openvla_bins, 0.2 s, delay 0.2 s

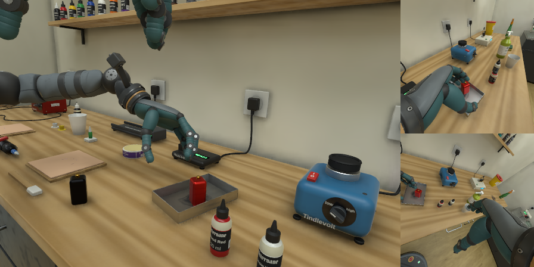R -97 -87 209, -5 96 26, 99 1 14, 96, tips 15 -12 123, 21 106 124, 4 106 125, -13 107 122, -28 104 102. L -61 41 504, 14 91 -38, -99 9 -15, 61, tips 15 -8 124, 21 -82 125, 4 -85 125, -12 -85 122, -28 -84 109. Camera 286, 5 -96 -27

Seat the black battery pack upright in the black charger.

128 128 128 128 128 128 255 128 128 128 128 128 128 128 128 128 128 128 128 128 128 128 113 128 127 139 155 128 135 128 124 128 128 131 128 128 129 128 128 128 128 128 128 128
